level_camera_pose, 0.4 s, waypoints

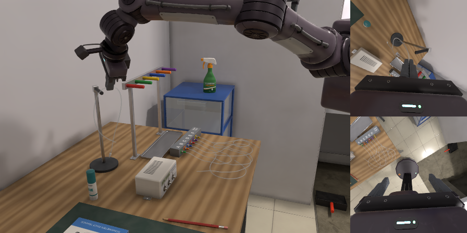R 424 56 1204, 0 100 0, 74 0 67, 110. L -199 212 860, -27 81 52, -36 -58 73, 1. Base. Camera 1402, -1 34 94, 100 2 0
R606514551500600500574500567110 L450553465473581552464442573001 B500500500

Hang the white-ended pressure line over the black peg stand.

L444553466469579552460439569000
